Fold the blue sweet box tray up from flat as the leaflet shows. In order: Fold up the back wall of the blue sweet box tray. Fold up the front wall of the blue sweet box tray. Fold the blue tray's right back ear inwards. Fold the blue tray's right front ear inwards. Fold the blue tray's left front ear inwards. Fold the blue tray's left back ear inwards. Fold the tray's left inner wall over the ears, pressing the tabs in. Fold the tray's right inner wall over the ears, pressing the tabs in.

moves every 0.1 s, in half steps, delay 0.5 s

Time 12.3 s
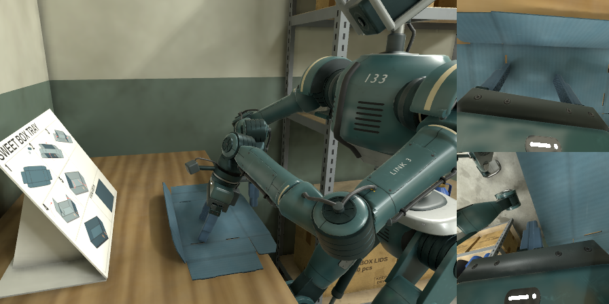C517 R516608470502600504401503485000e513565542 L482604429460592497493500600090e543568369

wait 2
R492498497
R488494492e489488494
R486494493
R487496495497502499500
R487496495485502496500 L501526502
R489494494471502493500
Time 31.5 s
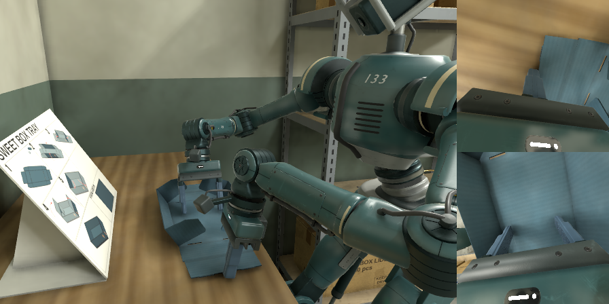C517 R481605453510592463403501474085e510563539 L498604387476597489476505597000e561559338

L482472552526512508500
L479492560520510506500
L480508557514506502500
L487524534510504502500
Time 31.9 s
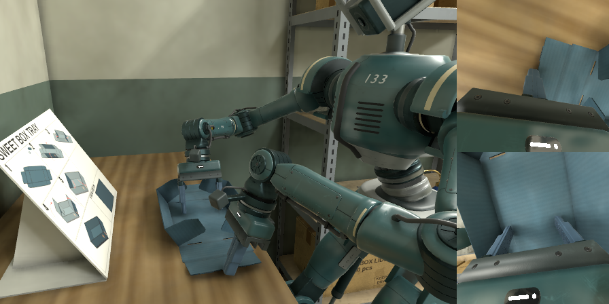C517 R481605453510592463403501474085e510563539 L498602388464593490470498595000e565560336

L494536511510504502500
L499518498508504503500
L497486499505502502515
L496466506505502502500
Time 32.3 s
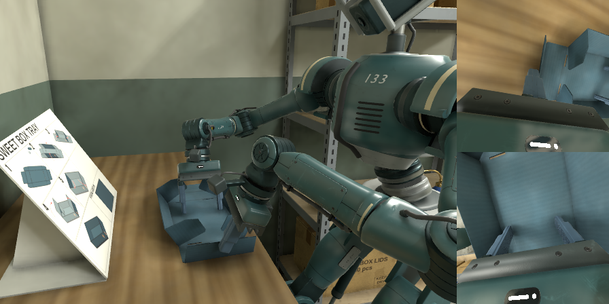C517 R481605453510592463403501474085e510563539 L495596396459591507478482596000e565560336

L493462510505502502530
L490468518507502501500
L488474523507504501522
L486482528507504501500
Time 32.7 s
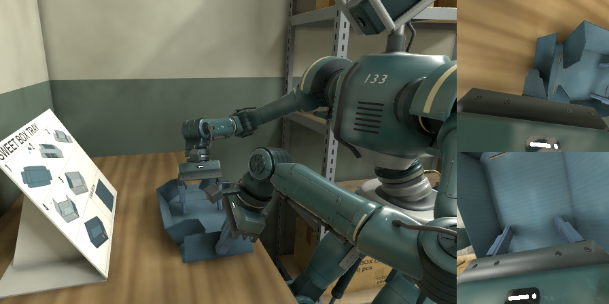C517 R481605453510592463403501474085e510563539 L494600400458589514481476595000e566563337

L485488535505502502500
L483494541
L484500533500500504500
L495500489497500512500
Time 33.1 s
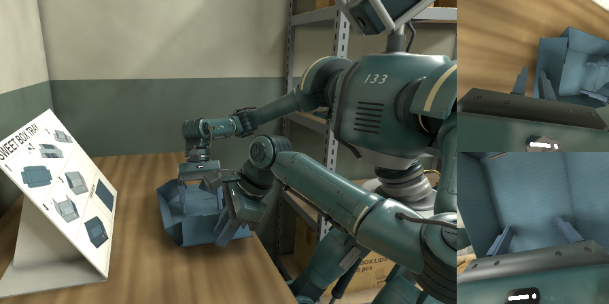C517 R481605453510592463403501474085e510563539 L493593402457588518483472594027e564561337

L502502437494500520500
L497508407493498523500e575486442
R501522502503498503516 L487516407492500521500
R501498502506498504500 L472522434494500520500
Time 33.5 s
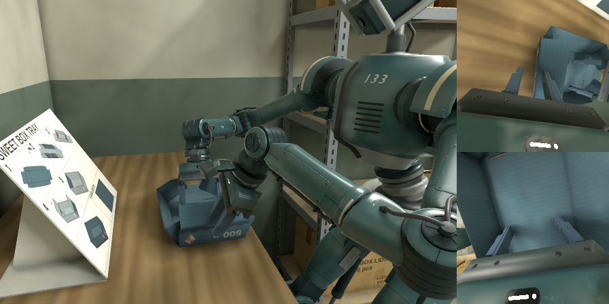C517 R481605453510592463403501474085e510563539 L491589408456587522485468594040e560561341

R502470504510498502520 L466524465495500518500
R499432503509498505500 L476516487496500511500
R496410506511500506500
R490412522511500506500
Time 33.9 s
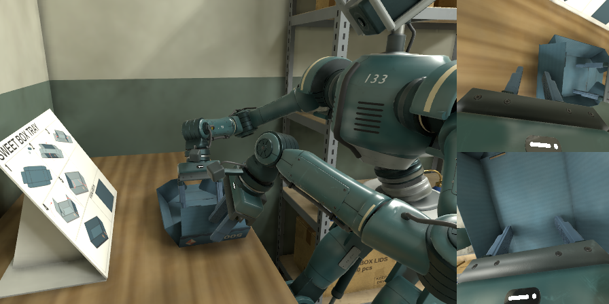C517 R481605453510592463403501474085e510563539 L490589400445582519488470595040e568560335

R484428542511498504500
R478462567510498502500
R474492580512500501500
R478508573512500501500
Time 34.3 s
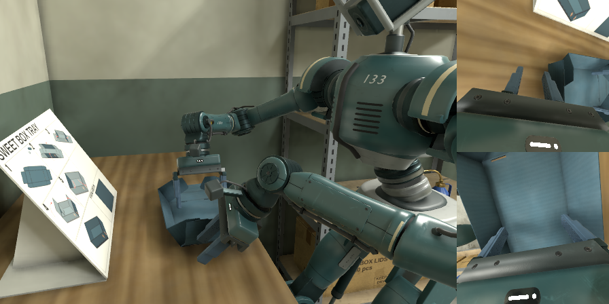C517 R481599453509594468404501473110e507560538 L485593391436575516492473596040e574561331

R486508552511498504500
R493506527508498503500
hold
hold
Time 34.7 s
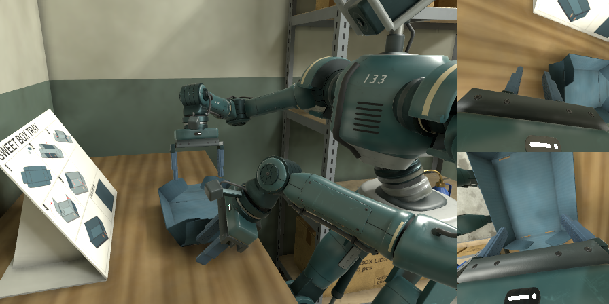C517 R478584459506597475404499472110e505552540 L485593391436575516492473596040e574561331

R500500500
hold
hold
hold
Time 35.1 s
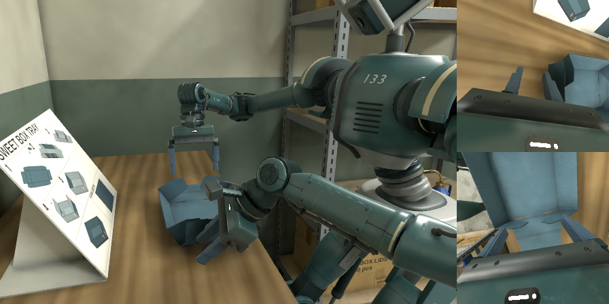C517 R474585473505598483404500471110e508550546 L485593391436575516492473596040e574561331

R502500499
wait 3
R502518504
R501534506500502500478
R501534506
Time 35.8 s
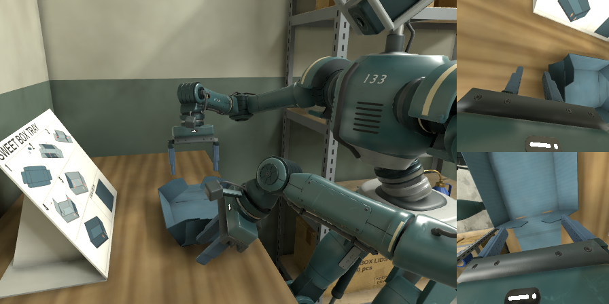C517 R474585473505599484404500471110e508550546 L485593391436575516492473596040e574561331

R499522503500500500461 L500500504
R500520500 L494492531
R500524500500500500460 L490484561
R501528502500500500468 L485480568501502502500
R501530502501500497466 L484484562503502501500
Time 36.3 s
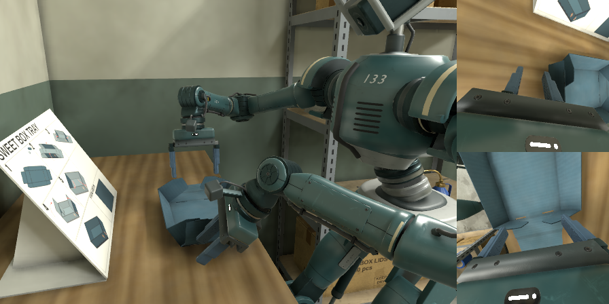C517 R475587474505599484404500472109e509551546 L485593391436575516492473596040e574561331

R503534501 L483490556504504500500
R500532500 L483494556
R498530501 L484502551
L484512542
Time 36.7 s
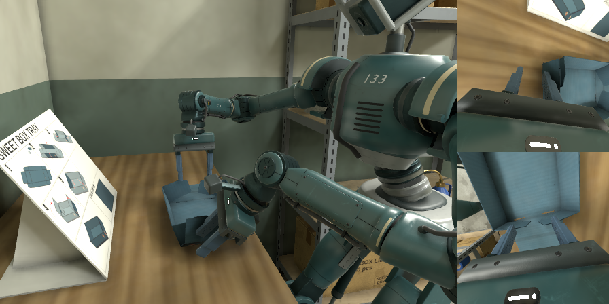C517 R474591474504598483404499472073e509552547 L484592395436575516492472596040e570562334

L486516537497498499500
L490518535494496496497
L493524523484488494500
R496528502 L499530507474480492493
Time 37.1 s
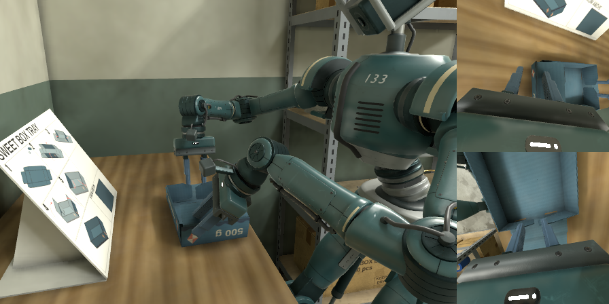C517 R475594474505598483404500472034e510553547 L481589409435574519494470595040e561565342

L505532498472478491500
L508538499474480490490e468496541
L507534490479482492500e475490527
L506530493483488492490e483490516
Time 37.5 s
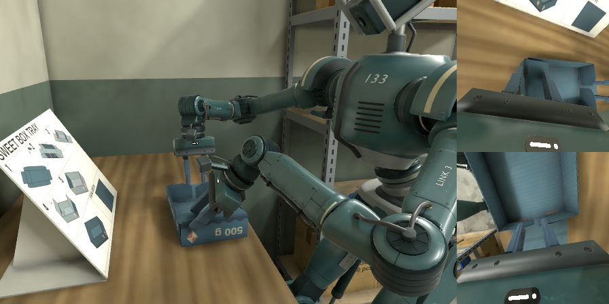C517 R475594474506598483404501472034e510553547 L478591417436575517493472596037e555567349

L501518488491494495500e492488501
L500512489498498496492e498486490
L500510489
hold
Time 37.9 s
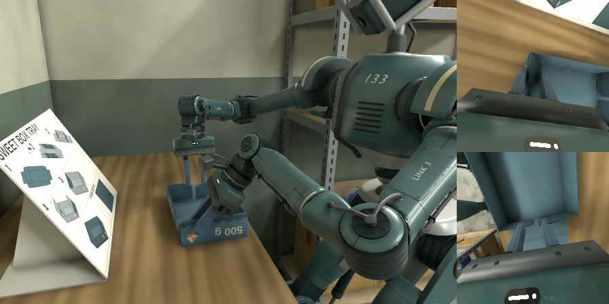C517 R475594474506598483404501472034e510553547 L479596417439579492477492597023e548567357

hold
hold
hold
hold
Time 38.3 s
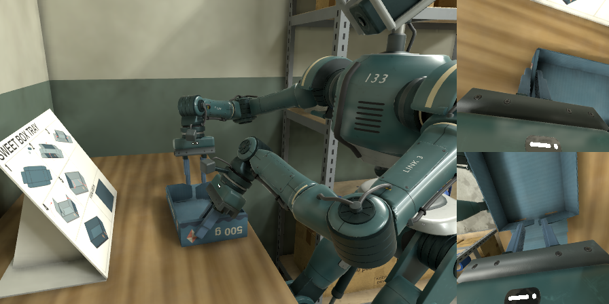C517 R475594474506598483404501472034e510553547 L480599415442579482471500596010e546564359

hold
L496512495498500505500
L498518496496500511500e503496492
L498526496496500511500e502494490
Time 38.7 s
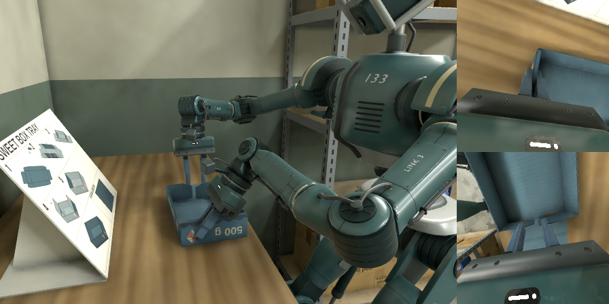C517 R475594474506598483404501472034e510553547 L480599415442579482471500596006e546564358

R496526502502504504500 L498532496498502505500e503496492
R496514502503516503500 L498536496499502503500e503498492
R495498504507530501500 L498538496499502503508e502498495
R496476506506536499500 L498538496
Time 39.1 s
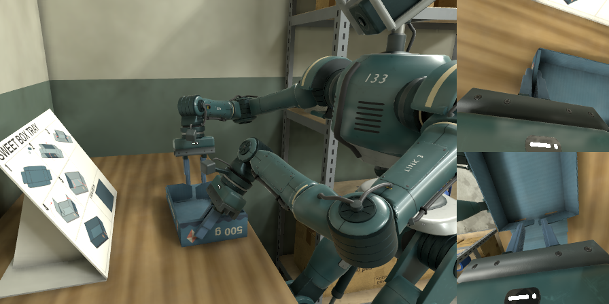C517 R475594474506598483404501472034e510553547 L480599415442579482471500596006e546564358

R493456510506538499485
R488456527506538499500
R481472541506538499469 L497532493494500507500
R479492551506538499500 L497526493497500499500
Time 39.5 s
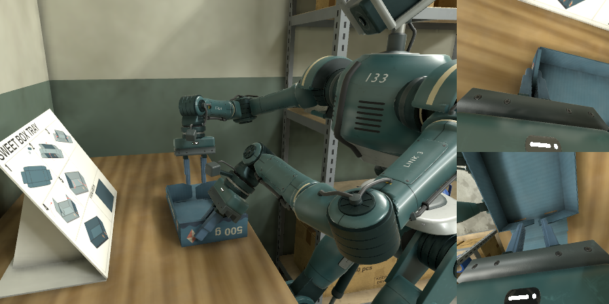C517 R475594474505598483403501476034e510553547 L480600415437575481470499595007e545561357

R478504554505538498500 L494522496501500488500
R479510556505536498500 L491522495502500486500
R478510558505536498500 L490522498504500485500
R479512556506536499500 L495520498502500490500
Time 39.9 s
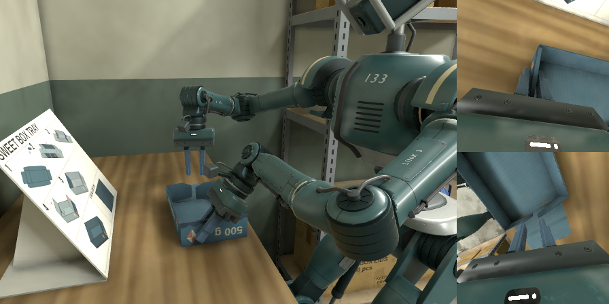C517 R474587477502599487400502502022e509550548 L480601415439577483471499596015e544560357

R478514554506536499500 L497518497501500497500
R480520553505538498500
R483528549505538498500
R487542539506538499500
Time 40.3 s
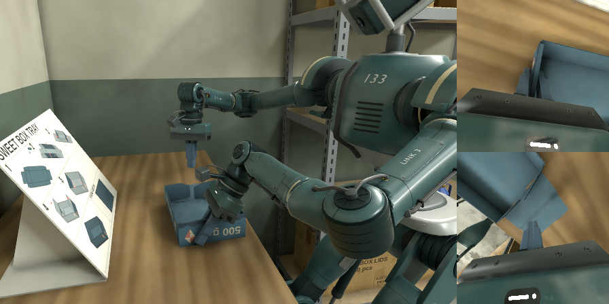C517 R470586489500600491405502530000e512548553 L480604415449584485471500596014e543560358

R490552526506536499500
R493556514505536498500
R497556503505536498500
R500550500508536499500
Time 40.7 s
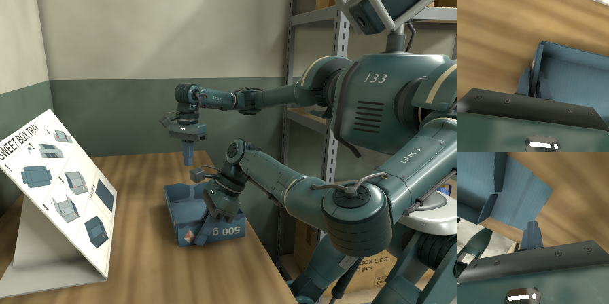C517 R466589500499600496416501554000e516547557 L480604415452587486471499596014e543559358

R500542500506536499500
R498530501504532498500
R498522501504526498500
R499516498504514498500
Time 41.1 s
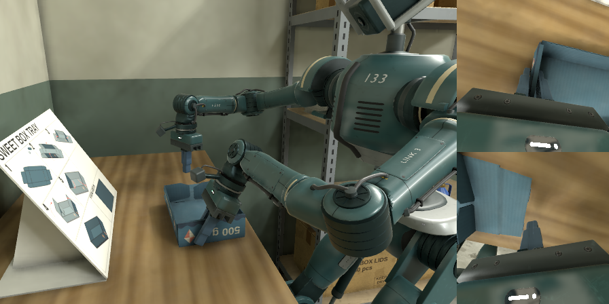C517 R464598506499600500434499575000e518549558 L480604416451586486471499596014e543559358

hold
hold
R493512485
R490508474
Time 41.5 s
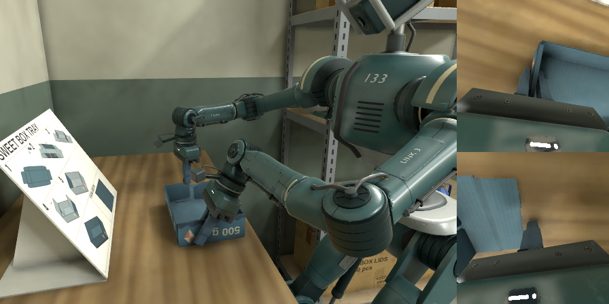C517 R464606507501600505455496589000e517552556 L480604415451586486471499596014e543559358

R490506467
R496504476497498503500
R500502485491498515500
R501500487486498526500
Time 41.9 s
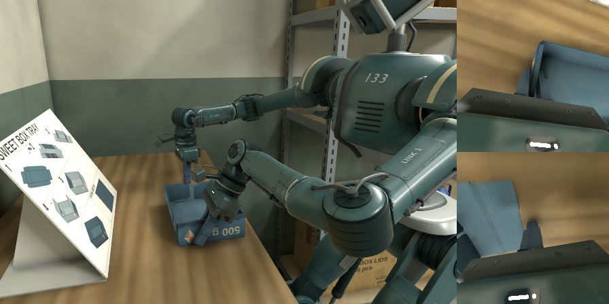C517 R464606507501600506461495592000e517553556 L480604415451586486471499596014e543559358

R501496487482498532500 L497518497
R501496487480500533500
R502494486482504528500
R504494485483508521500
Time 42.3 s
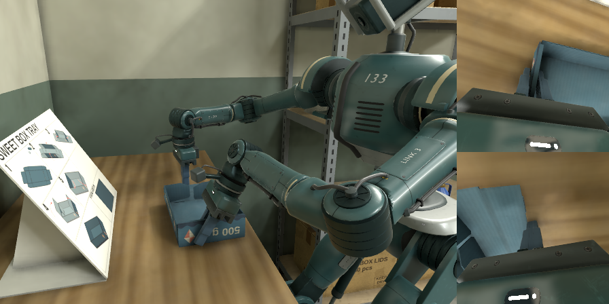C517 R463606504501600507462494592000e515554553 L480604416451586486471499596014e543559358

R502494486484510518500
R504494485484508514500
R504478479481498506500
R506462469477488497500
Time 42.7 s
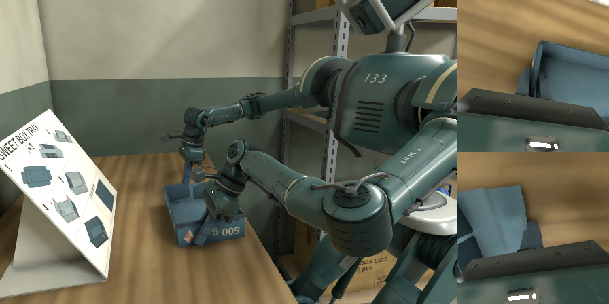C517 R463606503482598499463494593000e522551562 L480604415451586486471500596014e543559358

R509460456473484494500
R511472447475486494500
R499492435481490493500
R482510431487492495500
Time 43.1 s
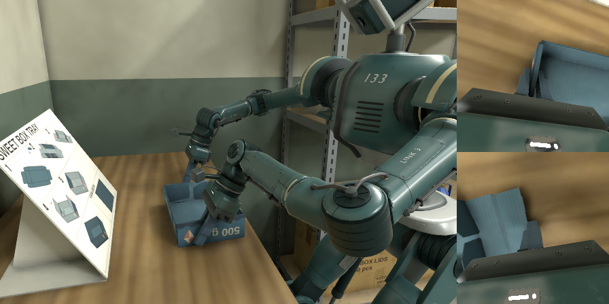C517 R463604503466593491472499596000e528549567 L480604415451586485471500596014e543559358

R463526451490494498500
R453536473490496498500
R466516487492496497500
R486486493495496498515
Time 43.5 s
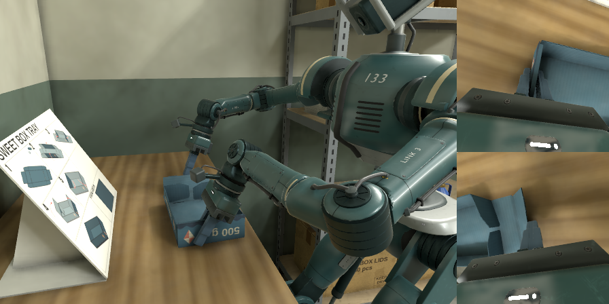C517 R465596497468591474466515593000e529546569 L480604415451586485471500596014e543559358

R498466490496498500500
R501462487496498500527
R504466479491498504500
R505472472489496509518
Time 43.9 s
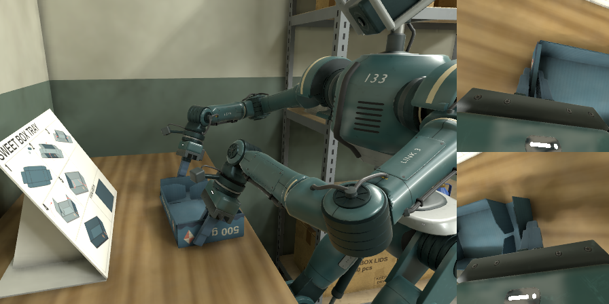C517 R459601486472590466463523590000e523553562 L480604415451586486471499596014e543559358

R505480467486496513500
R506486464487496515500
R507492462488496517500
R508494459490496518500
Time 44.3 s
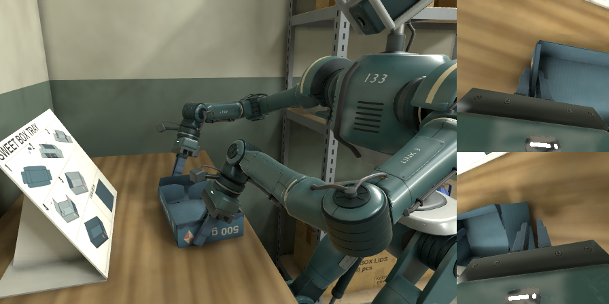C517 R457597485474589463462526589017e522553561 L480604415451586485471499596014e543559358

R510502458492498517500
R511510460494500516500
R511514462499502512500
R511518466507506506497e483518477
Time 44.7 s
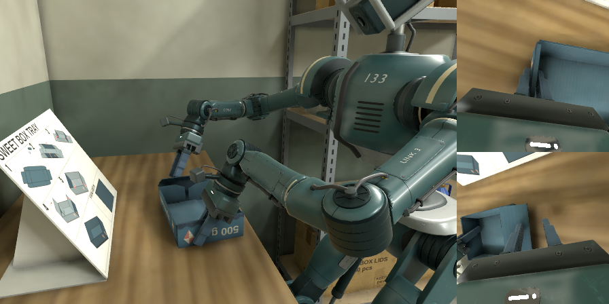C517 R459591478468583454457531585040e523553562 L480604415451586486471499596014e543559358

R510526478517512503500
R504530494525518506493
R502534505527522507500
R505538506528522505490
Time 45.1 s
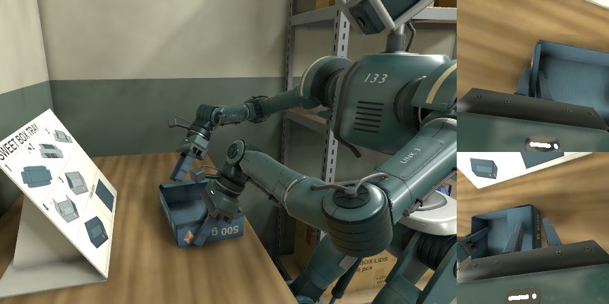C517 R460590471460576449452531582040e524555561 L480604415451586486471499596014e543559358

R501536513524518505500
R500530511516512502491
R497520512509508500500
R496514511504504498492
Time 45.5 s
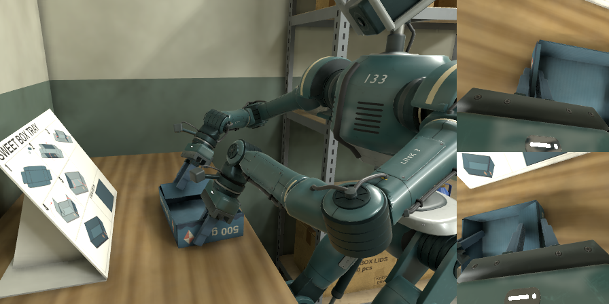C517 R462594466450577460458519589030e520560556 L480604415451586486471499596014e543559358

hold
hold
hold
hold
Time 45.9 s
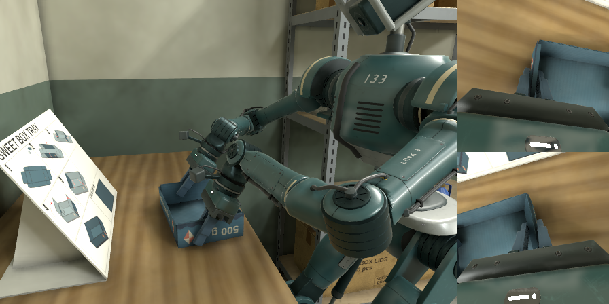C517 R463600468442579480469501595016e518564550 L480604415451586486471499596014e543559358

R497508503502502499497
hold
hold
hold
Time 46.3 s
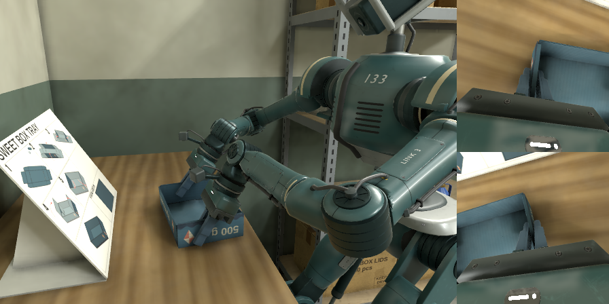C517 R462600469442579481470501595008e518564550 L480604415451586486471499596014e543560358

hold
R497508503
hold
R497512503501506502500
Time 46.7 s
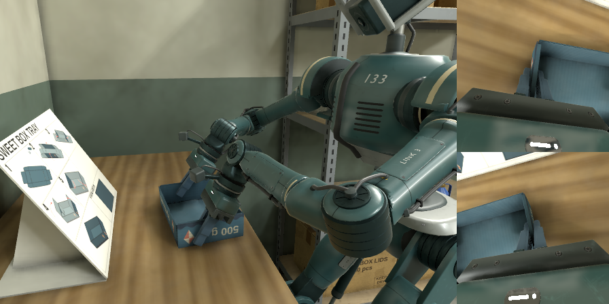C517 R462600469442579480469501595006e518564551 L480604415451586486471499596014e543560358

R497518503500506509500
R500526504499504512500
R500536504498504510500
R502542504
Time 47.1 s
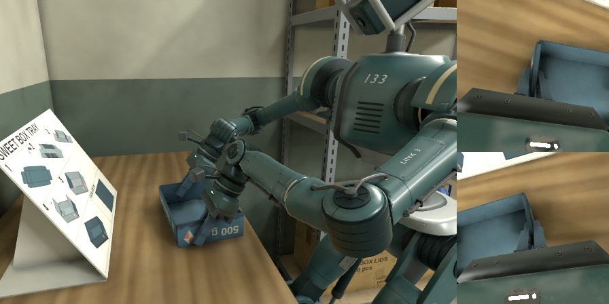C517 R462600469442579480469501595006e518564551 L480604415451586486471499596014e543560358

R502546505503508501508
R502548505
hold
R501538502500504504500
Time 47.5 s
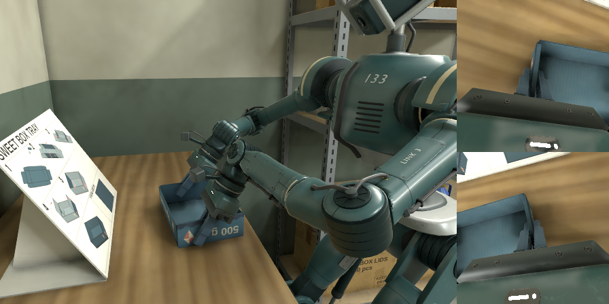C517 R462600469439576479468501595006e520564552 L480604415451586486471499596014e543559358

hold
hold
hold
R498520501500504500513 L500502496500500496514
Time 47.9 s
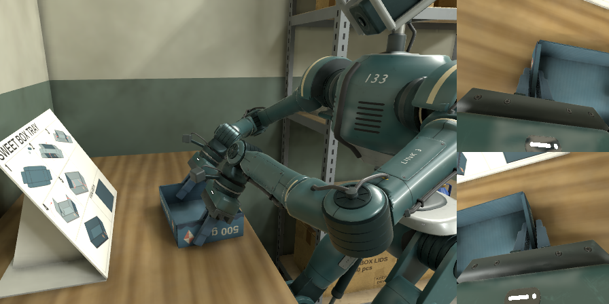C517 R462602469438576479469500595015e520565552 L480604415450586486471499596014e543560358

R496504502501504493519 L501486493500500496520
R496478500500504500500 L501464493
R496452500500502504500 L501448497
R502440504498500501500 L503442501502502499500
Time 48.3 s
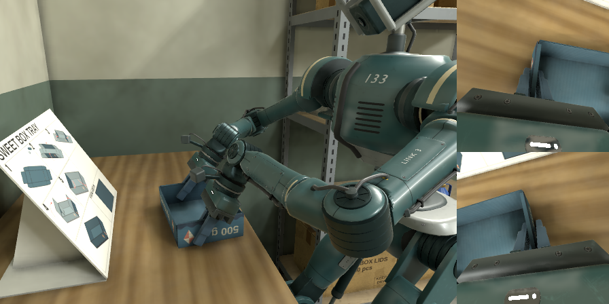C517 R462602470439577480469500595015e520565551 L480604415450586486471499596014e543560358

R505438506498498495500 L507440501505504498500
R512432508496496491500 L514430498508504499500
R519424513495496489516 L525424497508502499516
R530430528497496488500 L540430495508502499500
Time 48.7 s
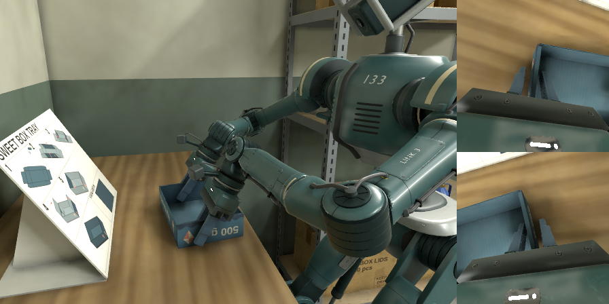C517 R462603470445581482470501595028e518565550 L480602414452587486471500596030e543558357

R540438539497496488527 L553440491507504497528
R544448544497496488500e526452548 L562448487507504497500e518478463
R544456544496496486523 L561454485508504499524e523480463
R536466536496496486500 L550466489508504499500e520472467
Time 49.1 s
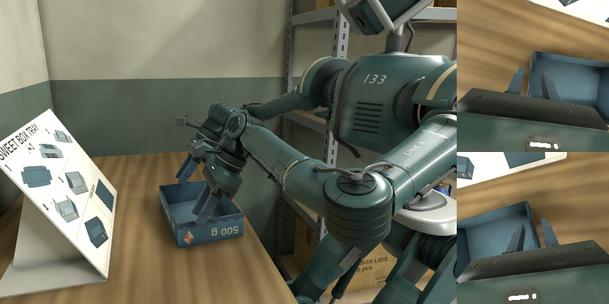C517 R464588470447583480469503595034e516559551 L482587414452587490473497596034e542553355

R527476525497496488500 L536478492505504498500e514468474
R513488514 L518490496
R504498505501498497500 L506496499502500499500
R500502500
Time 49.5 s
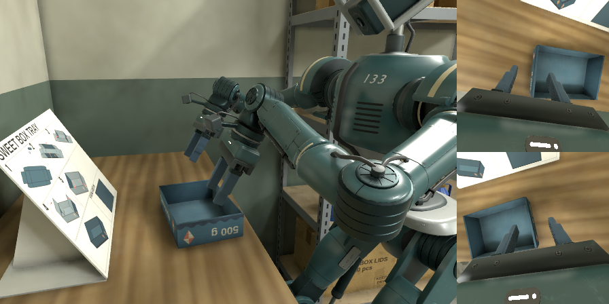C517 R471575478455586477467508594066e518551558 L492574413453588496475492596065e544548349

hold
hold
hold
hold
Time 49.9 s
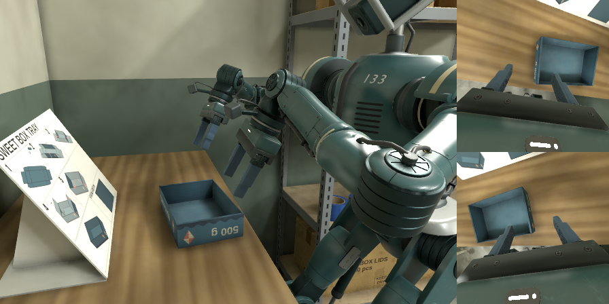C517 R477569484462589474465513593080e523545564 L500568411454589500477488597080e548543343

hold
hold
hold
hold
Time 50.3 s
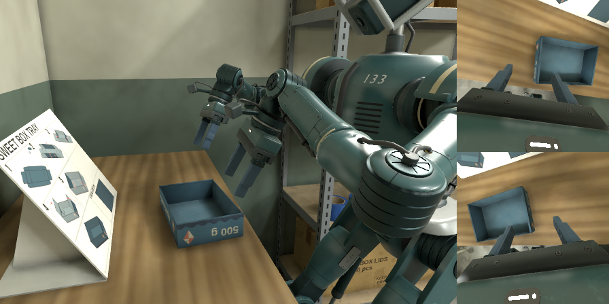C517 R477569484462589474465512593080e523545564 L500568411454589501477487596080e548543343

hold
hold
hold
hold
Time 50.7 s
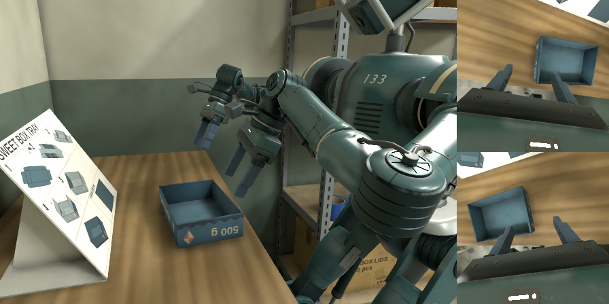C517 R477569484462589474465512593080e523545564 L500568411454589501477487596080e548543343

hold
hold
hold
hold
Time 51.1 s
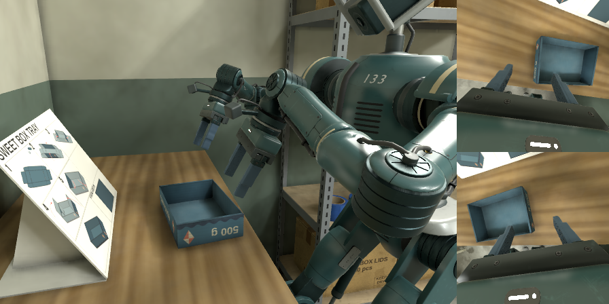C517 R477569484462589474465512593080e523545564 L500568411454589501477487596080e548543343

done
